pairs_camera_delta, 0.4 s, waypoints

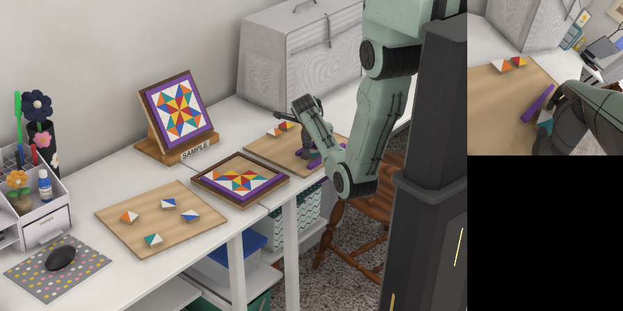R 255 -6 2421, -1 85 53, 51 -45 74, 26, tips 22 25 129, 22 88 130, 8 52 89, -13 49 80. Base. Camera 1283, 1 -85 -53

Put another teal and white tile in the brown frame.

position x=+0 y=+3 z=+2 rotation rx=+0.2 ry=+0.1 rz=+0.1 grip=-4 thumb thumb_x=+0 thumb_y=+4 thumb_z=+0 index index_x=+0 index_y=-4 index_z=+0 middle middle_x=+0 middle_y=+0 middle_z=+0 ring ring_x=+0 ring_y=+0 ring_z=-1 | base forward=+0 left=+0 turn_left=+0.0
